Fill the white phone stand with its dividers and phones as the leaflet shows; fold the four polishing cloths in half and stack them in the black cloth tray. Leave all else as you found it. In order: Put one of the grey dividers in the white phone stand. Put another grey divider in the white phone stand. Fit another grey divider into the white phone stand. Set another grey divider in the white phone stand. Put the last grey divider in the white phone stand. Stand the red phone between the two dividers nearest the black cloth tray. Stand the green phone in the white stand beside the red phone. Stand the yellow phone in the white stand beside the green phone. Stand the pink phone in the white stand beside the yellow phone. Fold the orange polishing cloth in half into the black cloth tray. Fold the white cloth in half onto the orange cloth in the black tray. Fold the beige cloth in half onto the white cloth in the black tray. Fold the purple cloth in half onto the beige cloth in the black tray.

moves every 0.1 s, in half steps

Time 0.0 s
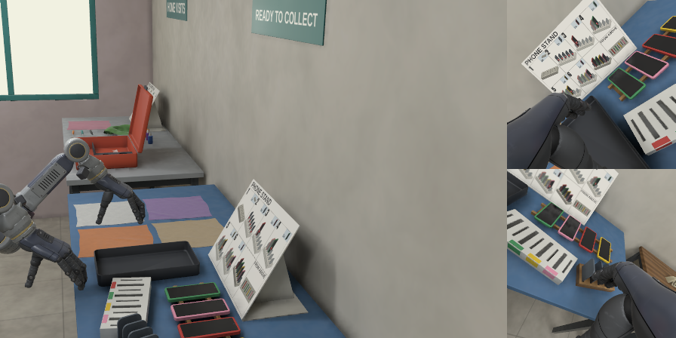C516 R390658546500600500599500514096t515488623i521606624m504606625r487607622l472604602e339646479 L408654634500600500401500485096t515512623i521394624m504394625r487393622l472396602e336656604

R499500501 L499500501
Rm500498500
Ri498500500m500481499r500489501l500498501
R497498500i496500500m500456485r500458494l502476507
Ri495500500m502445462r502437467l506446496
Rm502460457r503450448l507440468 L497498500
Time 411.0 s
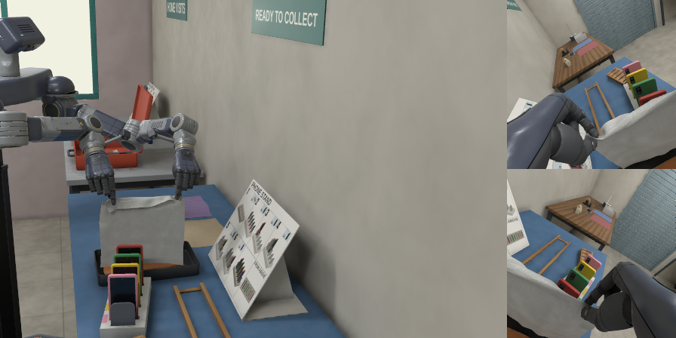C516 R403639635521597490531484406000t515538625i516553626m506545563r490543556l478542551e348581599 L449639650489597480469516594000t509458622i517449623m507455563r490457556l478458551e399616740

hold
hold
R498498504 L498500504
hold
L497498503
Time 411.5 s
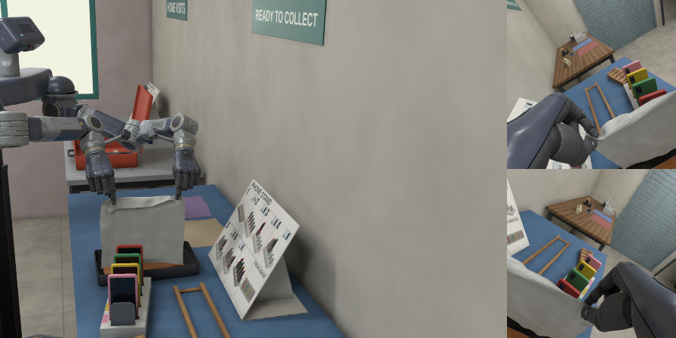C516 R403639635521597490531484406000t515538625i516553626m506545563r490543556l478542551e348581599 L449640650489597480469516594000t509458622i517449623m507455563r490457556l478458551e399616741

hold
hold
hold
hold
hold
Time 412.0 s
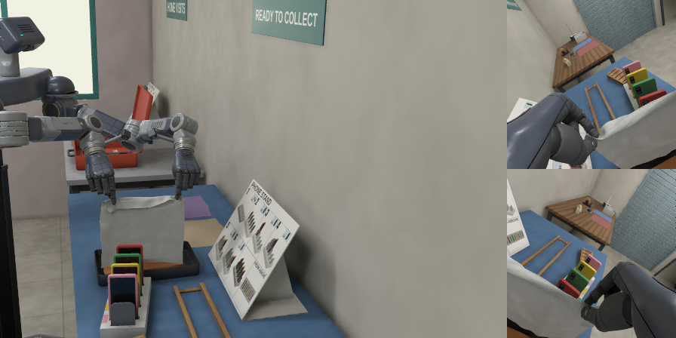C516 R403639635521597490531484406000t515538625i516553626m506545563r490543556l478542551e348581599 L448639650489597480469516594000t509458622i517449623m507455563r490457556l478458551e399616741

hold
hold
R498506504e503496503 L498504504
R500512506e505492506 L500508506
R503518506e511486515 L502514509497500500500
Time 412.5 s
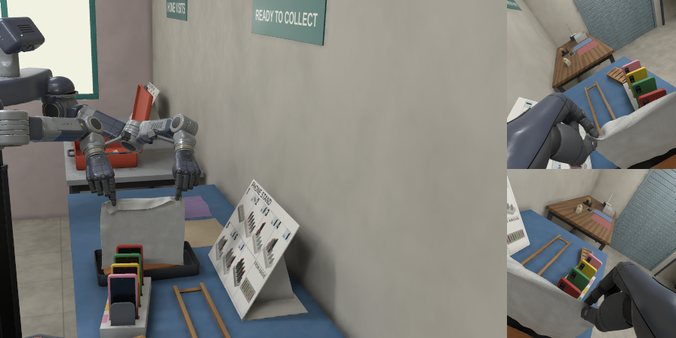C516 R403641636521597490531484406000t515538625i516553626m506545563r490543556l478542551e349580600 L449640651489597480469516594000t509458622i517449623m507455563r490457556l478458551e399617741

R504524510499500499500e515492513 L504518510
R499528514 L502522514
R498532518 L498528518
R493534522 L493532522
R492532527 L490530525
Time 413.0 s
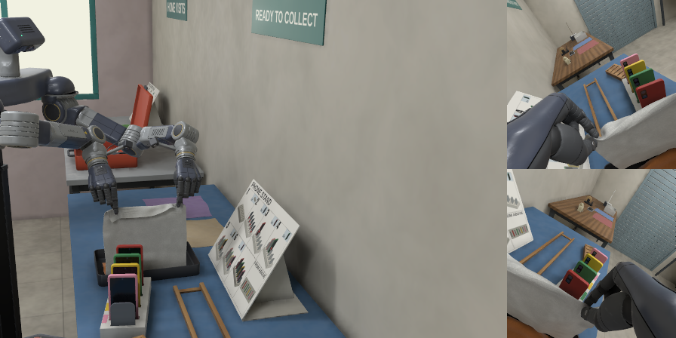C516 R403649640522597490531483406000t515538625i516553626m506545563r490543556l478542551e354583603 L449648654489597479469517594000t509458622i517449623m507455563r490457556l478458551e398623745

R490530528501500501500 L490530528503500500500
R490530528504500502500e522518518 L489530529504500502500
R490530528 L489530529
R489530526504500502500 L490530528504500502500
R489530529504500502500 L490530528
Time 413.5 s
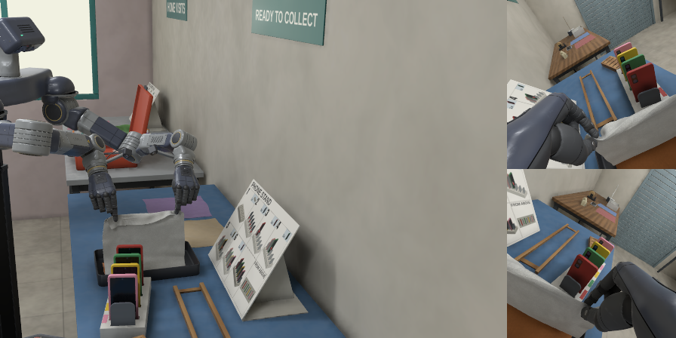C516 R401657647521597493531486406000t515538625i516553626m506545563r490543556l478542551e360589607 L447656662488598482469514594000t509458622i517449623m507455563r490457556l478458551e396630752

R489530529504500502500 L489530529504500502500
R490530528504500502500 L489528529504502502500
R490528528504500502500 L490528528504502502500
R487528528504500502500e516520518 L489530526504500502500e493514522
R487530528504500502500e515522516 L489530529504500502500
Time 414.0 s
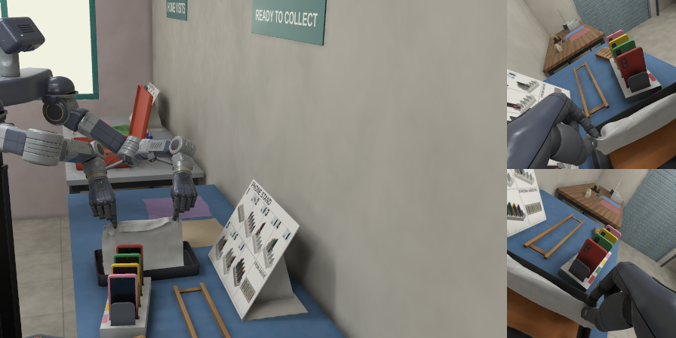C516 R398666655519598496531490405000t515538625i516553626m506545563r490543556l478542551e365596612 L444665670487598485469510595000t509458622i517449623m507455563r490457556l478458551e394635758

R490530528506500500500e515524519 L489528529504500502500
R490530528506500500500 L489530529507500502500
R490528528504500502500 L490528528507500502500
R489528529506500503500 L490528528504500502500
R490528528507500502500 L489528526504500502500
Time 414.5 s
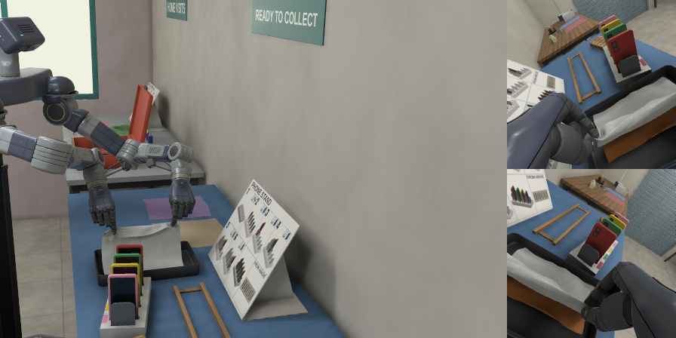C516 R396674663518598501531495405000t515538625i516553626m506545563r490543556l478542551e368603617 L442673678485598490469505595000t509458622i517449623m507455563r490457556l478458551e391640763

R490528525506500500500 L489528526507500502500
R490524522504500502500 L490522522
R491520519504500502500e508508515 L493520520504500502500
R494514514e505506509 L495514515
R495508510503500500500e501508504 L494510511
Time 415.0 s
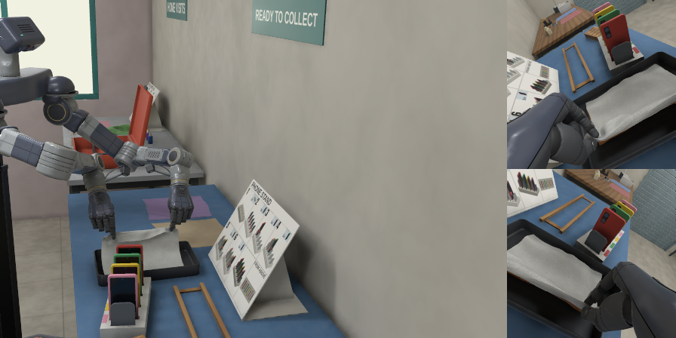C516 R394680668517598505531499405000t515538625i516553626m506545563r490543556l478542551e370607620 L440679684483598494469501595000t509458622i517449623m507455563r490457556l478458551e389643766

R497504506
hold
R499500501
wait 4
R499500499
hold
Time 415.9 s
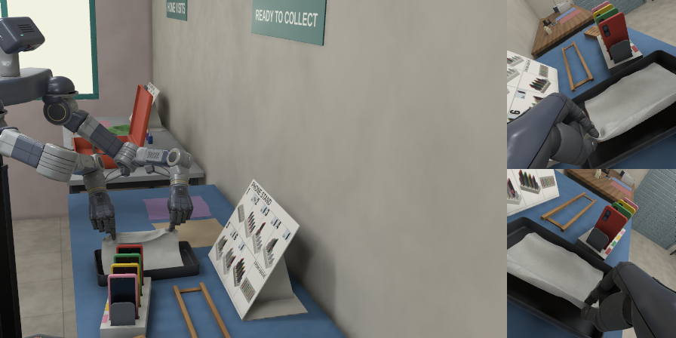C516 R394681669517598506531500405000t515538625i516553626m506545563r490543556l478542551e370608620 L439680684483598494469501595000t509458622i517449623m507455563r490457556l478458551e389643767

hold
hold
R497498506 L497500506
R494500511 L495500513
R492500515 L494500517
R492500518 L492500518
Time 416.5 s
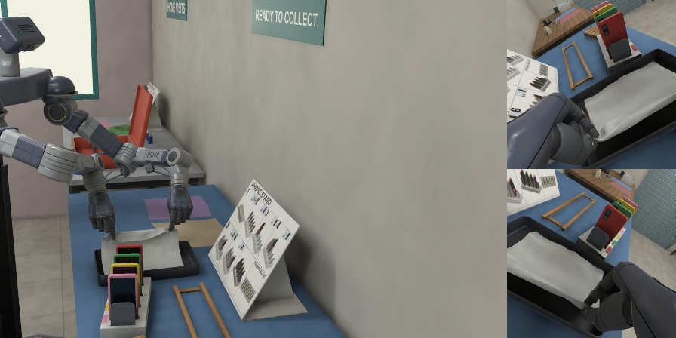C516 R393681671517598506531500405000t515538625i516553626m506545563r490543556l478542551e371609622 L439680686484598494469501595000t509458622i517449623m507455563r490457556l478458551e388644768

R492500518 L492500518
R492500518 L492502518
R493502520 L492500518
R493502520 L493500520
R492500515 L494500517
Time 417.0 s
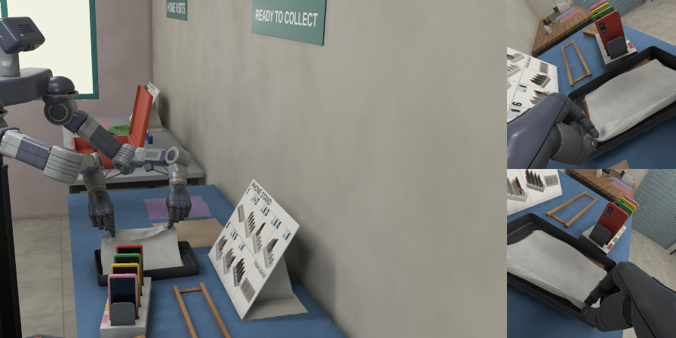C516 R392682676517598506531500405000t515538625i516553626m506545563r490543556l478542551e373611627 L437680691484598494469501595000t509458622i517449623m507455563r490457556l478458551e385646772

R494500511 L494500511
hold
Re503492503
hold
R499498501 L499498501
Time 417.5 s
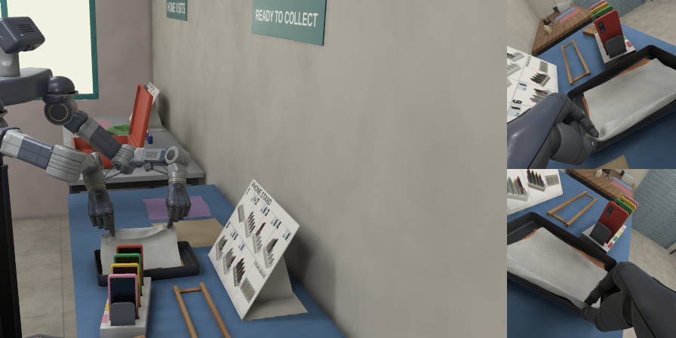C516 R391682677517598506531500405000t515538625i516553626m506545563r490543556l478542551e373611628 L437680693483598494469501595000t509458622i517449623m507455563r490457556l478458551e385647773

hold
hold
hold
L497500500
hold
hold
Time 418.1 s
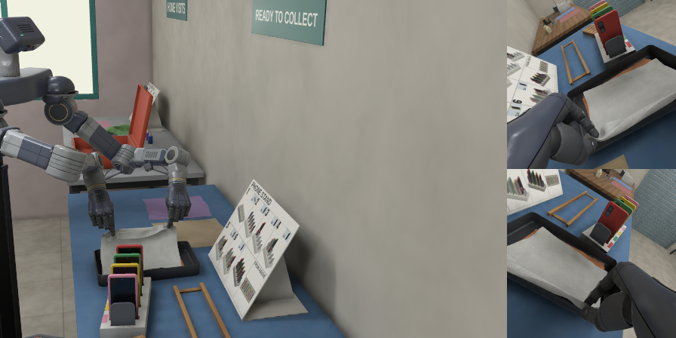C516 R391682678517598506531500405000t515538625i516553626m506545563r490543556l478542551e374611628 L437680693483598494469501595000t509458622i517449623m507455563r490457556l478458551e385647773

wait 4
L497498506
R499500499 L495498510
R500500494 L497496506
R501498489 L499496496
R504498483 L502494485
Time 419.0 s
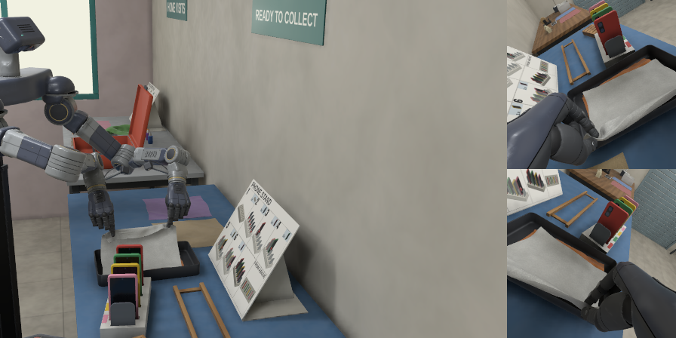C516 R392682676517598506531500405000t515538625i516553626m506545563r490543556l478542551e373611627 L436680694483598494469501595000t509458622i517449623m507455563r490457556l478458551e384647773

R504498480 L505494476
R504496480499500499500 L507496472
R505496479 L507496472
R505498479497500500500 L507496472497500497500e513486485
R504498478494500500500 L507498472494500497500
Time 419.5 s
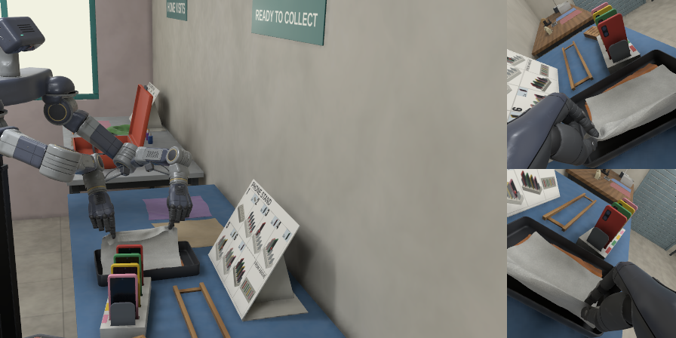C516 R394681671517598505531499405000t515538625i516553626m506545563r490543556l478542551e371609622 L439679686484598493469501595000t509458622i517449623m507455563r490457556l478458551e388644769

R507498478493500498500 L507498475494500497500
R507498478493500495500 L507498475493500498500
R505498476492500497500 L508500473492500497500
R505500476492500497500e500488497 L507502472492500497500
R505500476492500497500 L505502473492500497500
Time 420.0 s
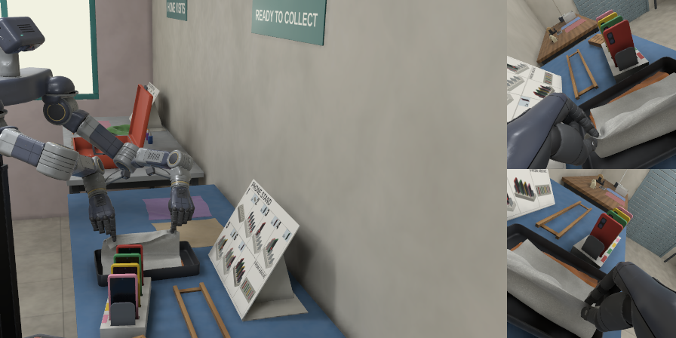C516 R396681664519598498531492405000t515538625i516553626m506545563r490543556l478542551e370607621 L441679678486598487469508595000t509458622i517449623m507455563r490457556l478458551e389643764

R505502476489500497500 L507504475489500497500
R507504478489500497500 L507506475487500495500
R505506479489500497500 L505508476489500497500
R505506479489500497500 L505508476489500497500
R504508480489500497500 L505510476487500495500
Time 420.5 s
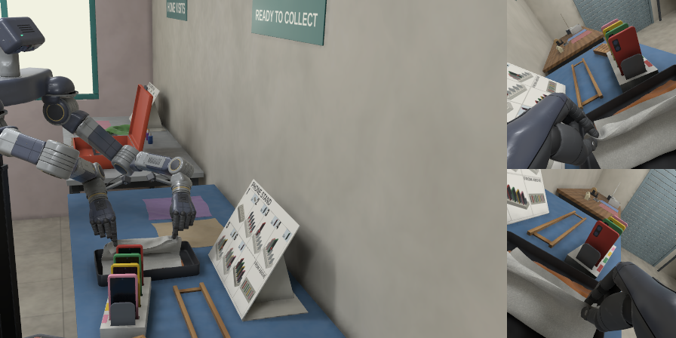C516 R398682657522597488531481407000t515538625i516553626m506545563r490543556l478542551e370606621 L444681671489597477470519593000t509458622i517449623m507455563r490457556l478458551e388645760

R504510480489500497500 L505512476487500495500
R507510480489500494500 L505514476490500495500
R505510479490500495500 L505512479492498497500
R505510482492500497500e504498507 L504512480492500497500
R502508487493500498500 L502510485492500497500
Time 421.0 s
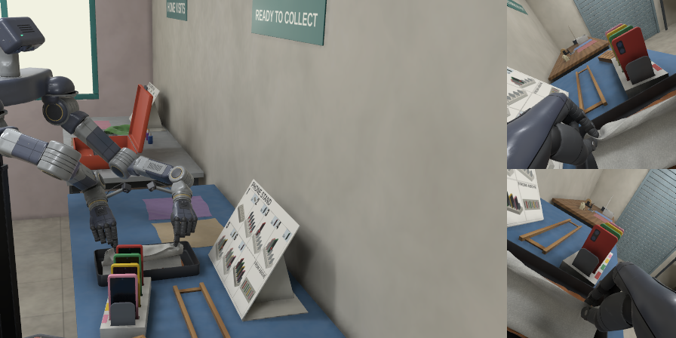C516 R400685651526594479530471409000t515538625i516553626m506545563r490543556l478542551e371607622 L446685664492594468470528591000t509458622i517449623m507455563r490457556l478458551e386646756

R500506492496500498500 L502506490
L502502496497500500500
R499500499
hold
hold
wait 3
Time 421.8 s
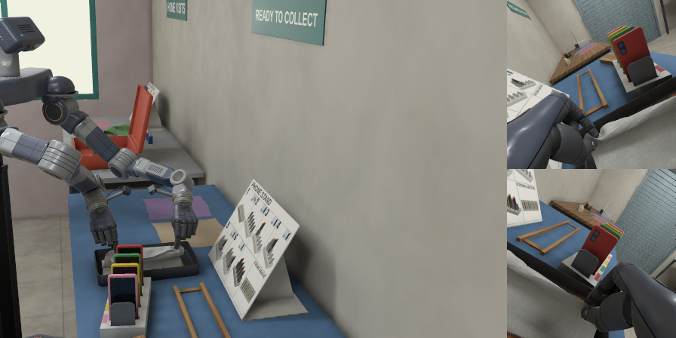C516 R400686650526594477530470409000t515538625i516553626m506545563r490543556l478542551e371607622 L446686663493594466471531590000t509458622i517449623m507455563r490457556l478458551e386646754

R497496506 L495496507503500500500
R495492510503500500500 L494492511
R494490514506500503500 L494486517506500500500
R494486517508500503500 L492484521508500503500
R491486519508500503500 L490482522508500503500
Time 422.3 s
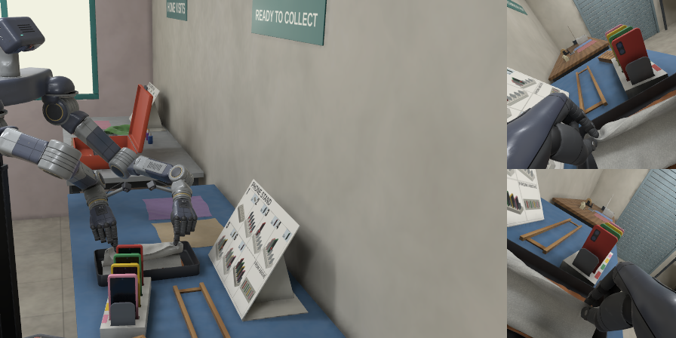C516 R399684653525595481530474408000t515538625i516553626m506545563r490543556l478542551e371606622 L445683666492595470470526592000t509458622i517449623m507455563r490457556l478458551e387646757

R492486521510500502500 L490482525508500503500
R492488521510500502500 L490486525511500503500
R490490522510500505500 L492488527511500503500
R492492524510500505500 L489488526508500503500
R492494524510500502500e503498503 L487490528508500503500e506492522
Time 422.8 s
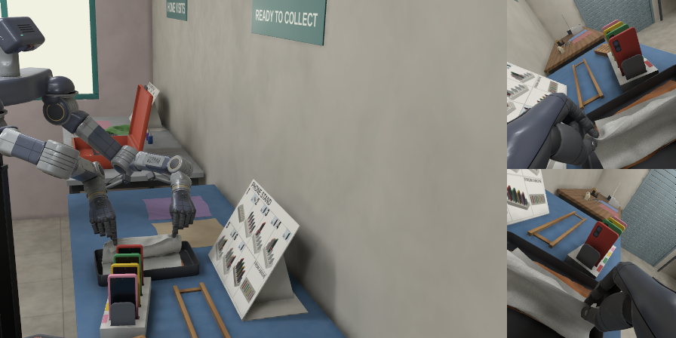C516 R397681659522597490531483406000t515538625i516553626m506545563r490543556l478542551e370606621 L443680673489597478469517594000t509458622i517449623m507455563r490457556l478458551e387645762

R490496525510500502500e504498504 L487494528510500505500e506492519
R490496525508500503500 L490494528511500503500
R489500526510500505500 L490498528510502502500
R489502526511500503500 L490500528508502503500
R490506525510500502500 L490504528508500503500
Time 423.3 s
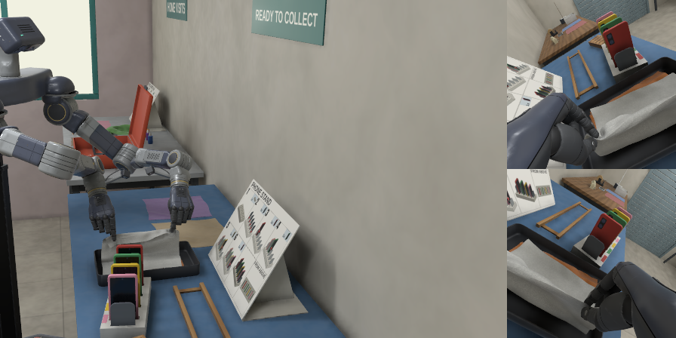C516 R395681666519598499531493405000t515538625i516553626m506545563r490543556l478542551e371608622 L440679681486598487469508595000t509458622i517449623m507455563r490457556l478458551e388644766

R490508525507500502500 L490506528508500503500
R490512525507500502500 L489510526508500503500
R492514524507500502500 L490514522507500502500
R494518517504500502500 L492520515506500500500
R495522507503500500500e501508504 L495522507504500502500
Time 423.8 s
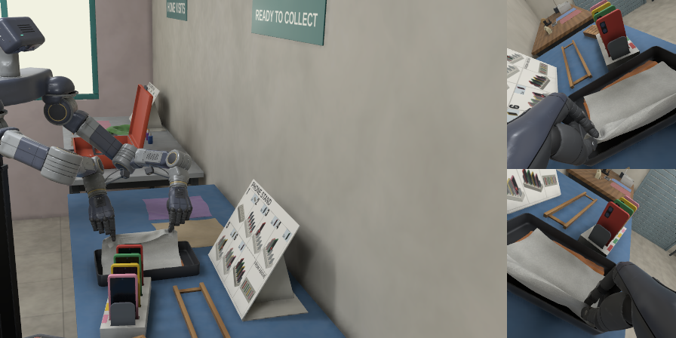C516 R393684673517598505531499405000t515538625i516553626m506545563r490543556l478542551e372612625 L438683688484598494469501595000t509458622i517449623m507455563r490457556l478458551e386646769

R497520500 L499518501
R499514499 L499514499
R499506499
hold
hold
hold
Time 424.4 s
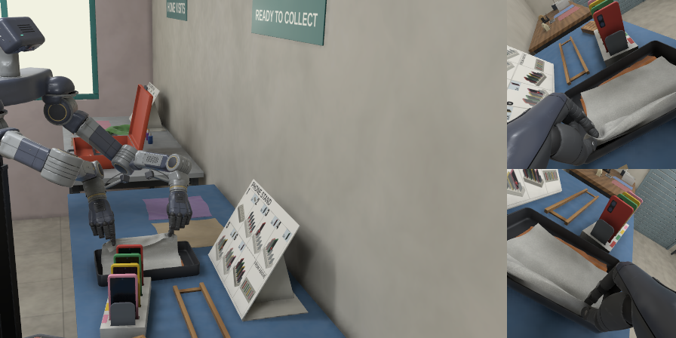C516 R393688673517598505531500405000t515538625i516553626m506545563r490543556l478542551e371613625 L438686688483598495469500595000t509458622i517449623m507455563r490457556l478458551e386646769

hold
L499500499
L500500497
hold
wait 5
R500500494 L500498494499500499500
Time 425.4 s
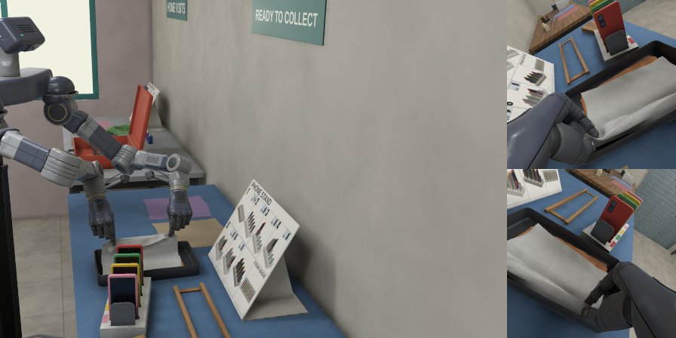C516 R393688672517598505531500405000t515538625i516553626m506545563r490543556l478542551e371613625 L438686687483598494469500595000t509458622i517449623m507455563r490457556l478458551e386646768

R503498489497500500500 L502498487496500498500
R504496483493500498500 L504498483494500497500
R504496480493500498500 L504500480494500497500
R504496480493500498500 L504500478493500498500
R504496480492500497500 L505500479492500497500
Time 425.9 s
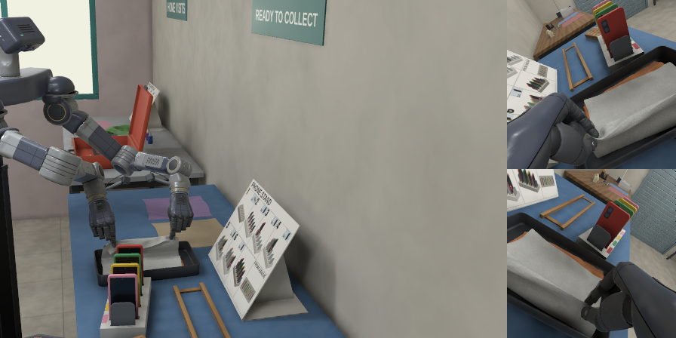C516 R394687667518598500531494405000t515538625i516553626m506545563r490543556l478542551e371612623 L440686682485598489469506595000t509458622i517449623m507455563r490457556l478458551e386646766

R505498482490500495500 L505500479490500495500
R505500482489500497500e507490510 L505502479489500497500
R505500482487500495500e508490512 L504502480489500497500
R504500483487500495500 L505502482487500495500
R504502483487500495500 L505504479487500495500
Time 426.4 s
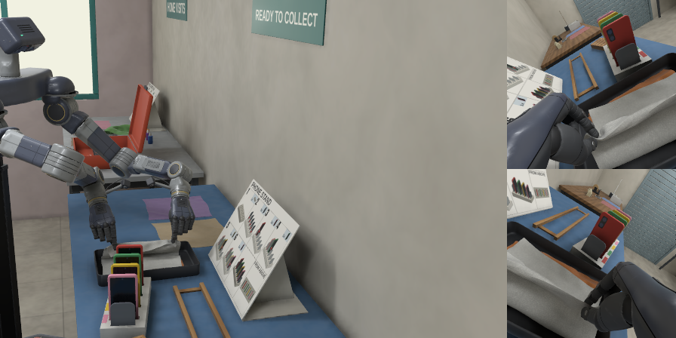C516 R396687662522597489531482406000t515538625i516553626m506545563r490543556l478542551e372610625 L442687676489597478469517594000t509458622i517449623m507455563r490457556l478458551e385648763

R504504483489500497500 L502506479487500495500
R502506485489500497500 L504510480487500495500
R503508486489500497500 L505510482487500495500
R503510486489500497500 L504512483489500497500
R503510486490500495500 L503512486489500497500
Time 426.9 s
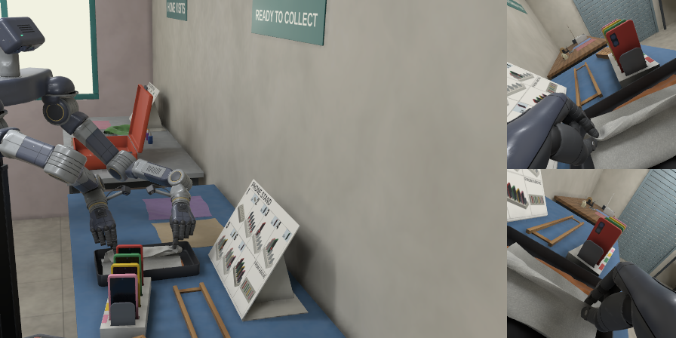C516 R398689657525594479530472409000t515538625i516553626m506545563r490543556l478542551e373611627 L444690670492594468470529591000t509458622i517449623m507455563r490457556l478458551e383650760

R501508489492500497500 L502510487492500497500
R500506492493500498500 L502508490493500498500
R499504496496500498500 L500504494
hold
hold
R500498500
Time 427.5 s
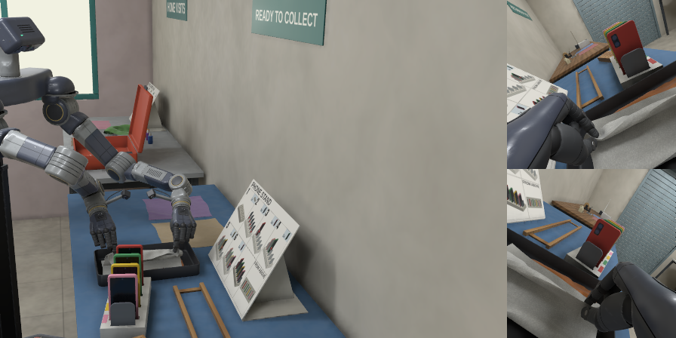C516 R398691655527593475530467410000t515538625i516553626m506545563r490543556l478542551e373613629 L445691668493593464471533590000t509458622i517449623m507455563r490457556l478458551e383651758

hold
hold
L497500500
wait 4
R499500496499500499500 L500500497499500499500
R500502492496500498500 L502500490496500498500
